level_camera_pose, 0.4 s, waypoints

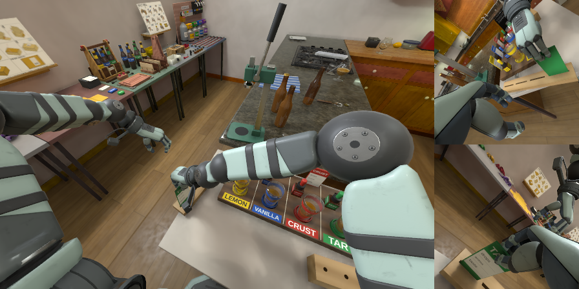R -126 506 285, -10 99 7, -82 -12 57, 0, tips 13 33 105, 20 45 106, 5 45 106, -8 34 54. L -222 452 414, 0 100 -1, -99 0 -13, 37, tips 13 -15 104, 20 -64 105, 5 -64 105, -9 -34 55. Base. Camera 640, 0 71 70, 100 0 0
R469626321490599507418488557000t500500500i500500500m500500500r500500500 L444613354500600499401500487037t500500500i500500500m500500500r500500500 B500500500

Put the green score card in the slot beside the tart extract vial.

R473605321488599508421486560000t506538475i495481489m498480487r500500497 Lm500501500
